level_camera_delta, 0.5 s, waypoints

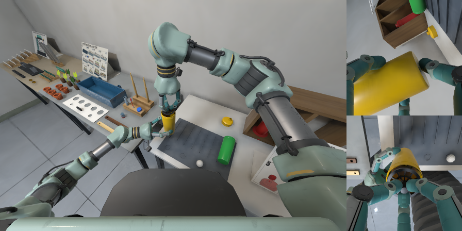R -21 343 355, 0 100 -2, 49 -2 -87, 7, tips 0 -12 146, 10 6 146, -10 5 146. L -20 498 353, 99 0 16, 0 100 0, 56, tips 0 32 146, 33 -19 146, -34 -20 146. Base. Head 0 48. Camera 1445, 0 75 67, 100 0 0

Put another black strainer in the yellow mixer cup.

R501523500500500500493t500506496i490494494m509495495 L500500500500500500484t500494498i466508486m534508487 B500500500 E501500
